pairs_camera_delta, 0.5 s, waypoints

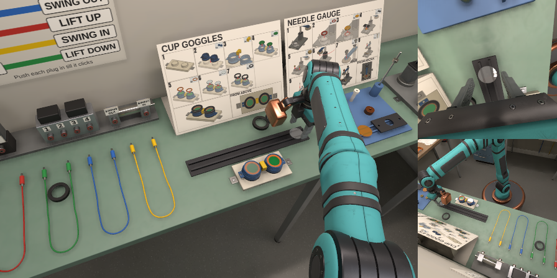R 300 -39 1005, -3 60 80, 35 76 -55, 60. Camera 821, 3 -60 -80

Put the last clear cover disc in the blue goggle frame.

position x=-1 y=+13 z=+17
